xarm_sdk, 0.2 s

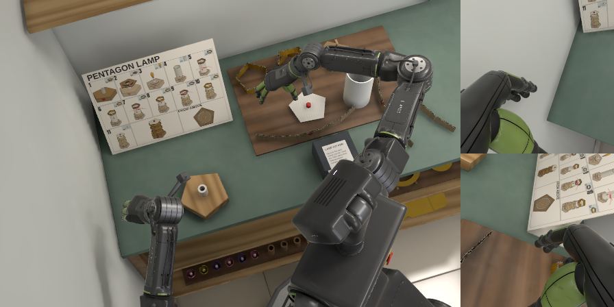R 433 -449 125, 0 -1 -100, 88 48 -1, 93, tips 15 -7 124, 24 101 126, 6 101 125, -10 40 66, -21 39 59. L 534 105 245, 0 0 -100, -100 0 0, 96, tips 15 12 123, 21 -106 124, 4 -106 125, -13 -107 122, -28 -104 102. Base. Camera -68 450 1740, 30 -36 -88, -87 -48 -9
right.set_servo_cartesian([432.6, -449.2, 125.3, -179.7, 0.4, 118.4])
right.set_gripper_position(823)
right.move_thumb(15.3, -7.1, 124.0)
right.move_index(24.0, 100.8, 125.7)
right.move_middle(6.4, 101.0, 125.0)
right.move_ring(-9.8, 40.2, 66.0)
right.move_little(-21.2, 38.8, 59.3)
left.set_servo_cartesian([533.9, 104.9, 244.8, 179.9, 0.1, -90.0])
left.set_gripper_position(850)
left.move_thumb(15.1, 12.0, 123.1)
left.move_index(21.1, -105.7, 124.2)
left.move_middle(4.0, -106.2, 125.3)
left.move_ring(-12.5, -106.9, 121.5)
left.move_little(-28.1, -104.4, 102.2)
base.move(0.0, 0.0, 0.0)

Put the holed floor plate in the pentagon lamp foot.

right.set_servo_cartesian([421.5, -504.3, 120.2, -179.7, 0.3, 109.0])
right.set_gripper_position(822)
right.move_thumb(15.3, -7.2, 124.0)
right.move_index(23.9, 100.7, 125.8)
right.move_middle(6.4, 101.0, 124.9)
right.move_ring(-9.9, 39.5, 65.5)
right.move_little(-21.3, 39.3, 58.4)
left.set_servo_cartesian([534.0, 104.8, 244.8, 180.0, 0.1, -90.0])
base.move(0.1, 0.0, 0.0)
